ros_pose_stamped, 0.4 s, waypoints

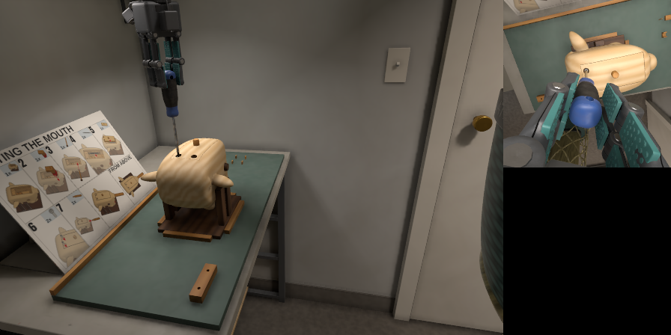R 756 -252 1219, 1 1 -100, -32 -95 -1, 31. Base. Camera 293 342 1329, 37 -83 -42, -92 -39 -4
pose: {position: {x: 0.7558, y: -0.2522, z: 1.2188}, orientation: {x: -0.987, y: 0.162, z: -0.002, w: 0.004}}
gripper: {position: 0.0309}
base: {forward: 0.0000, left: 0.0000, turn_left: 0.000}

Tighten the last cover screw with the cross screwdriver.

pose: {position: {x: 0.7528, y: -0.2562, z: 1.2153}, orientation: {x: -0.820, y: 0.573, z: 0.001, w: -0.001}}
gripper: {position: 0.0000}
